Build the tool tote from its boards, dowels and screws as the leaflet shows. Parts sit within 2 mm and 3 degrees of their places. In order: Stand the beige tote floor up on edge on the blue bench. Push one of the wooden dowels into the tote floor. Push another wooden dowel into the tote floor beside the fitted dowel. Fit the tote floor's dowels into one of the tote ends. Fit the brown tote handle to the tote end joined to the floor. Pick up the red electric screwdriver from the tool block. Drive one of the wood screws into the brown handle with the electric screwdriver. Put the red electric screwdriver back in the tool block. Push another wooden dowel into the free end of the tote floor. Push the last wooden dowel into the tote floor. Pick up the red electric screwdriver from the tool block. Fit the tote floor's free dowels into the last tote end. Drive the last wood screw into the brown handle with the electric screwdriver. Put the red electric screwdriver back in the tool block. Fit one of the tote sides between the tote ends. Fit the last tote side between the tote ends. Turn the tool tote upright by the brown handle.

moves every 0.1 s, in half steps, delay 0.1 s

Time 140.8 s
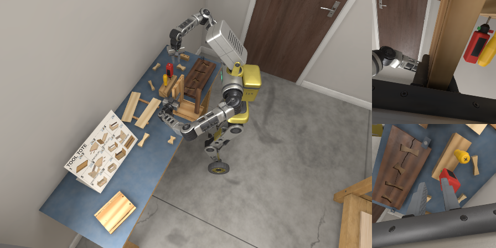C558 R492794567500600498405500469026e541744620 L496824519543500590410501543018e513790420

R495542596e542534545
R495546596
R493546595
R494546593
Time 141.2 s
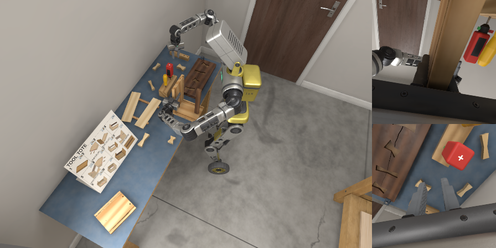C558 R490804588500600498405499468026e550752629 L496824519543500590410501543018e513790420

R494548593
R494550593
R494550593
R496550594
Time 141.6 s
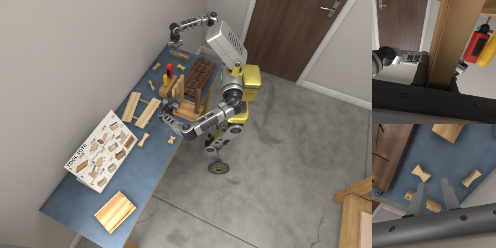C558 R489815609500600499405500468026e557759634 L496824519543500590410501543018e513790420

R497550592e514516508
R497552592503500499500e513512506
R495552592e507514503
R495552592
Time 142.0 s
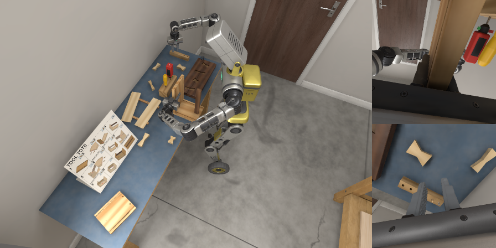C558 R488827629501600499405500468026e559763636 L496824519543500590410501543018e513790420

R495550592
R497550592
R495552590
R497552577
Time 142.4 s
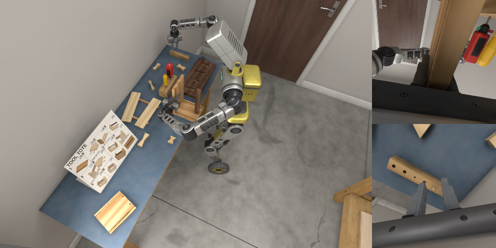C558 R487836647501600499405500468026e557766635 L496824519543500590410501543018e513790420

R498552560
R497550536
R498548514
R499528502
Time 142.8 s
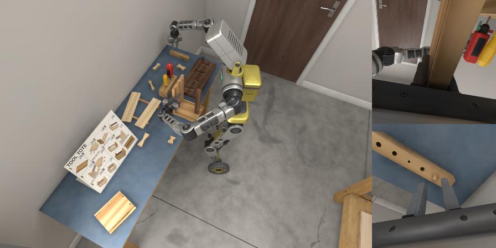C558 R487849659501600500405500468026e550772632 L496824519543500590410501543018e513790420

R500508500
hold
hold
hold
R498514499
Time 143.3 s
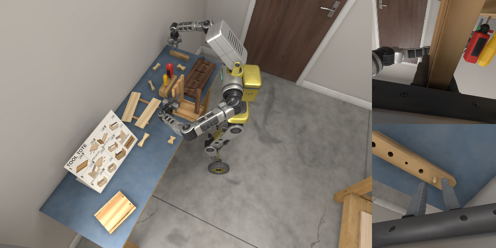C558 R487850659500600500405500468026e550773632 L496824519543500590410501543018e513790420

R498526499501500503500
R499526497
R501520498
R498510499
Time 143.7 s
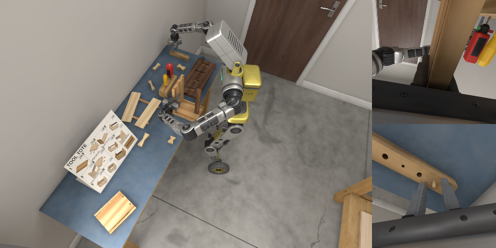C558 R487855658499600500405499468026e549775632 L496824519543500590410501543018e513790420

R498504499
hold
R500500500500500500474
hold
hold
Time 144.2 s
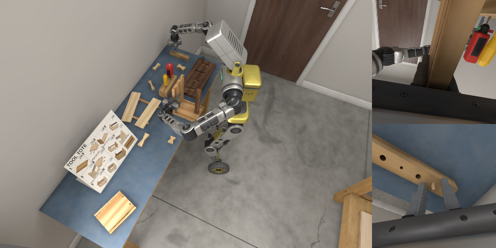C558 R486856658499600500405499468012e549775632 L496824519543500590410501543018e513790420

hold
hold
hold
R500472500
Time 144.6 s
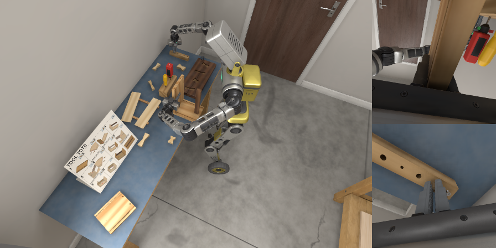C558 R486856658499600500405499468006e549775632 L496824519543500590410501543018e513790420

R502444496e514468508 Le500498500
R504432480
R506432461
R510430443
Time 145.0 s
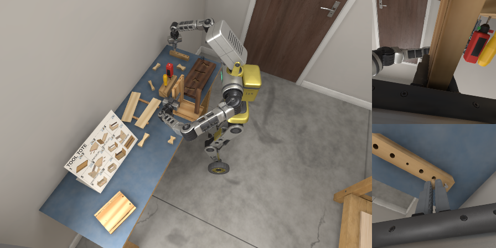C558 R487844655499600500405499468006e554768634 L496824519543500590410501543018e513790420

R511428431
R511428424
R510430422
R510432422
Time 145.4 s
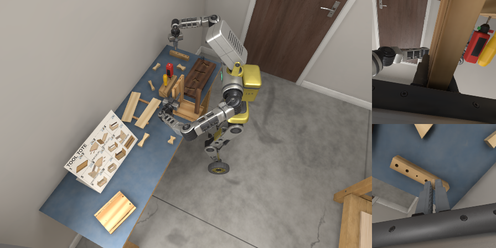C558 R489828640499600501405499468006e562764637 L496824519543500590410501543018e513790420

R510434422
R510440417
R508444412
R507450409498500499500e484474491
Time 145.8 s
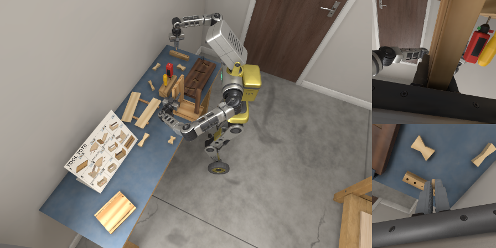C558 R492814622499600501405499468006e562761636 L496824519543500590410501543018e513790420

R506456407e477472488
R507462405e473474486
R506464402e469470482
R506464402e464468478
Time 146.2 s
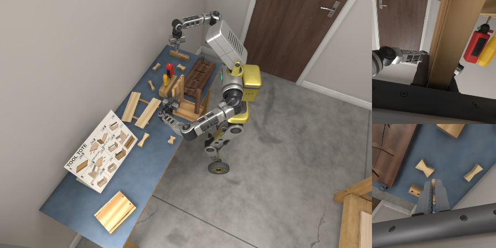C558 R493805601499600500405499468006e556754633 L496824519543500590410501543018e513790420

R507464400e460464472
R506466402
R504466401
R505466399
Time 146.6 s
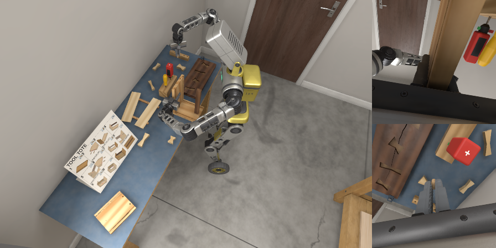C558 R495797579499600500405499468006e547746626 L496824519543500590410501543018e513790420

R507468400
R509470401497500501500e460460447
R509474399e460460441
R509476399e458466436
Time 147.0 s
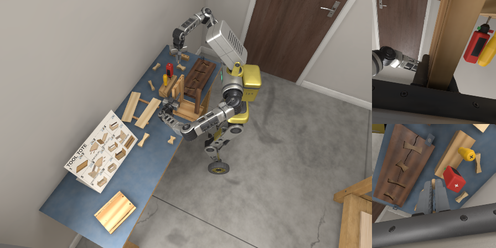C558 R496790557499600500405499468006e537738614 L496824519543500590410501543018e513790420

R508478397e461468430
R510480397e463468425
R510486402e469474425
R508502427
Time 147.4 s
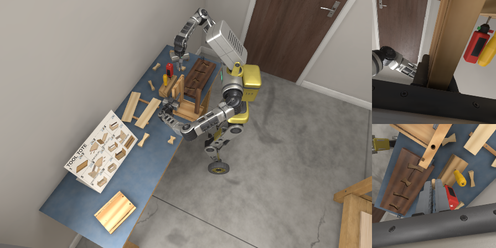C558 R499785534499600500405499468006e529731597 L496824519543500590410501543018e513790420

R504516456
R500514480
hold
hold
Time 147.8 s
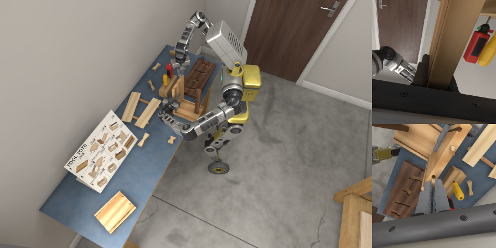C558 R499787525499600499405499468006e527731593 L496824519543500590410501543018e513790420

hold
hold
R501510503498500499500
R501520503
R502520501
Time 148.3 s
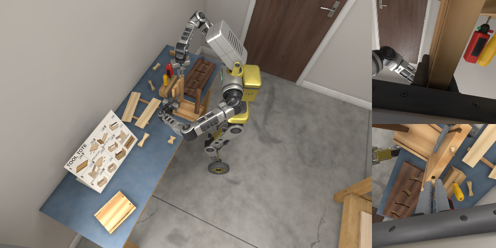C558 R500789525499600498405499468006e526732594 L496824519543500590410501543018e513790420

R500516500
R500518500
R500520500
R500524500
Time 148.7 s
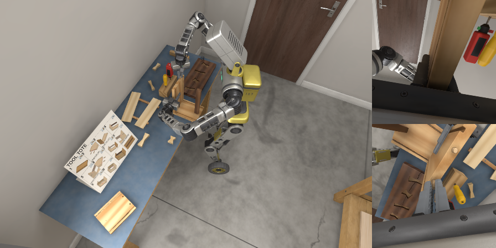C558 R500792525499600498405499468006e525733594 L496824519543500590410501543018e513790420

R500528500
R500532500
R499534502
R499530502
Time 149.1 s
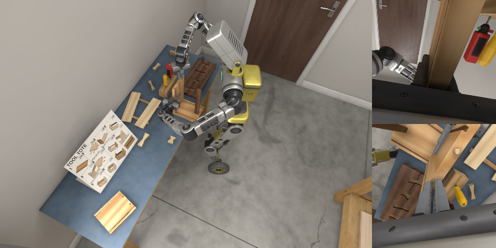C558 R500795525499600498405498468006e525735594 L496824519543500590410501543018e513790420

hold
hold
R497514501
R499504502498500499520
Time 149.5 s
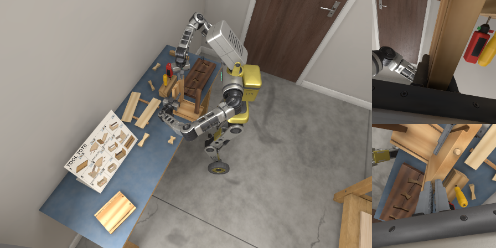C558 R500796525499600498405499469006e525735594 L496824519543500590410501543018e513790420

R500502500
hold
R502502501
R502498501
R501478503
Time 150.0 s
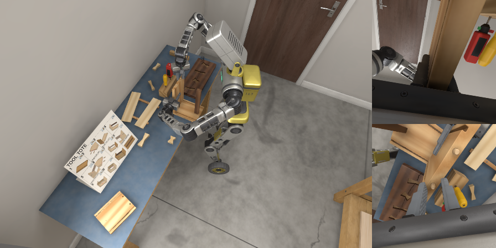C558 R500795525499600498405499468026e525735594 L496824519543500590410501543018e513790420

R498458505500502500510e512478499
R489466519502510501500
R482488540503518499517
R473510562501526498500
